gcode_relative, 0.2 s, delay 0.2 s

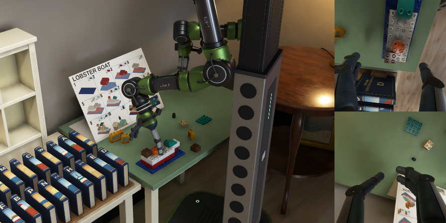R 280 -223 925, 0 0 -100, -17 98 0, 25, tips 0 -22 145, 12 21 147, -12 21 147. L 226 268 840, 4 -2 -100, -96 29 -4, 126, tips 0 75 146, 12 -73 147, -12 -73 147. Base. Camera -534 1718 1967, 36 -78 -51, -91 -42 1

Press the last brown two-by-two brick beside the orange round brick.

T1 G91 G1 X0.0 Y0.0 Z0.0 A0.0 B0.0 C0.0 S26.0
T2 G91 G1 X-20.3 Y-25.1 Z4.5 A0.2 B-0.4 C0.0 S107.9
T2 M100 (thumb) 0.0 -7.7 -0.1
T2 M100 (index) 0.0 7.7 0.0
T2 M100 (middle) 0.0 7.7 0.0
